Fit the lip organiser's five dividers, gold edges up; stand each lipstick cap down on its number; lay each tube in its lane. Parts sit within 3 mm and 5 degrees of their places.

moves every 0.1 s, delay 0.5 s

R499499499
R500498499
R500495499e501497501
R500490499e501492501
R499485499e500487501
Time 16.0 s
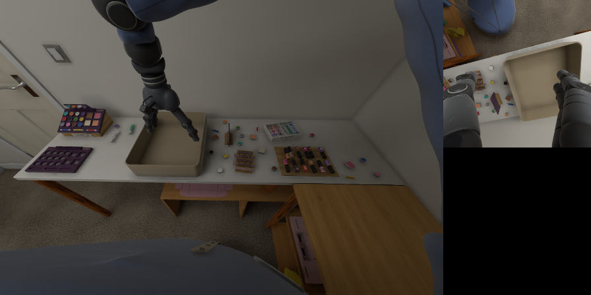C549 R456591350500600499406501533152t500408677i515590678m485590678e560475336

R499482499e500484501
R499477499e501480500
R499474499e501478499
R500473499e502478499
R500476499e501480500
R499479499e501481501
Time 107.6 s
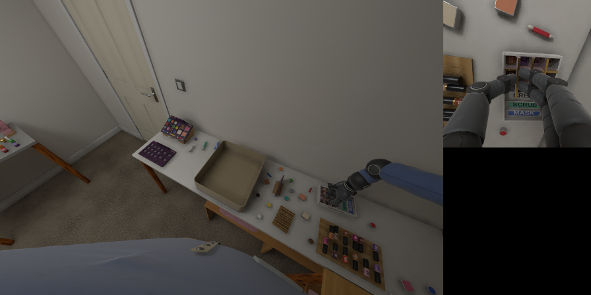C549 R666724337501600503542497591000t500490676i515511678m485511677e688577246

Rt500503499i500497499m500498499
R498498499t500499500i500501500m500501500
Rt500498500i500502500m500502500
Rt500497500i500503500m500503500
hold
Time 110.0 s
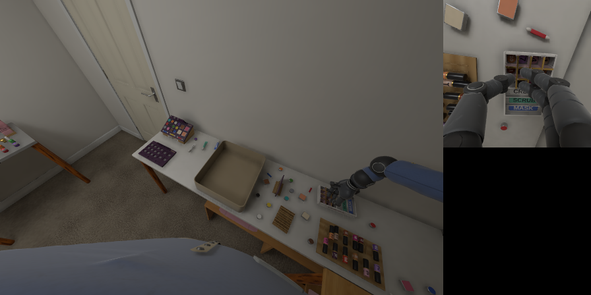C549 R666718337501600503542497591008t500484677i515515678m485514678e689575244

R495499474507512497500
R493499459512519496500e509495444
R491500447516524496500e508493430
R490500442518526496500e505492424
R489501441519526498500e500492426
R489501444520526499500
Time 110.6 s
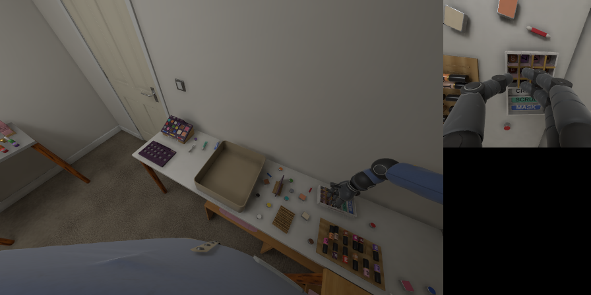C549 R666718334502600506547494588017t500479677i515519678m485519678e690575241

R490502448519523500500
R492501454518520501500
R493501457517518502500
R493501460517516502500
R493502461516515503500
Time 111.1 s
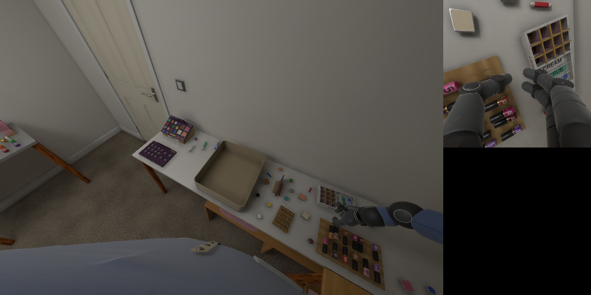C549 R661719309517594530578469555020t500478677i515521678m485520678e692572209

R493502461516514503500
R494502462517514503500
R493503461518514503500
R493504462517513503500e497526506
R493505466516511503500
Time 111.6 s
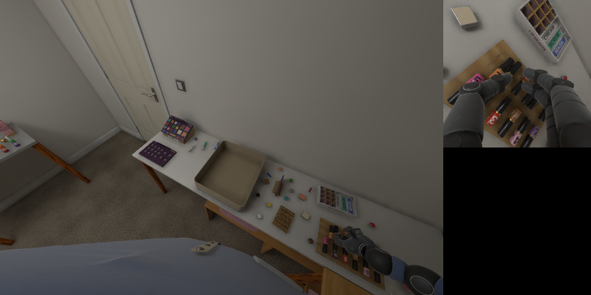C549 R657720287528583548591461514020t500478677i515521678m485520678e690568187

R494505473514509503500
R496506483509505501500
R498505492504502500500
hold
R498500499
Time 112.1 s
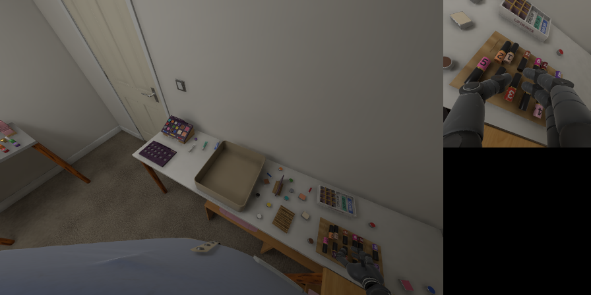C549 R655721269536570561593469481020t500478677i515521678m485520678e688575183

hold
hold
hold
R498504501500501500500
R497509502
